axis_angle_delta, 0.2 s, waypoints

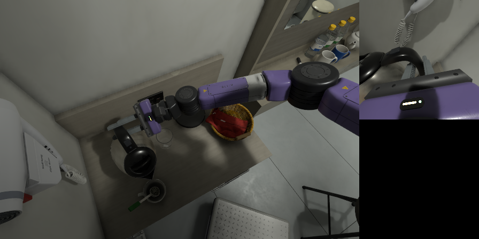R 339 763 267, -59 78 -23, 51 57 65, 24. Camera 170 497 806, 46 13 -88, 30 -95 2

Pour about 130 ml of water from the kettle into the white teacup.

position: -1.5 0.1 -1.4; rotation: 0.74 -0.50 0.46 3.9; gripper: 0.0
